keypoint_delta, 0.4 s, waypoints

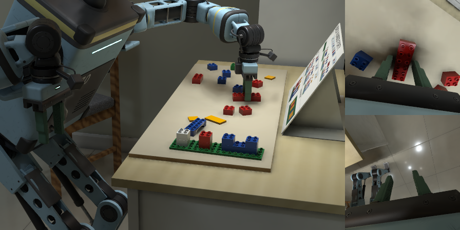R -258 465 1089, -1 100 1, -39 0 -92, 46. L 259 624 1803, 0 100 0, 0 0 -100, 46. Base. Camera 1436, 0 36 93, 100 0 0

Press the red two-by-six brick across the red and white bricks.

L500500500500500546500500454 B500500500
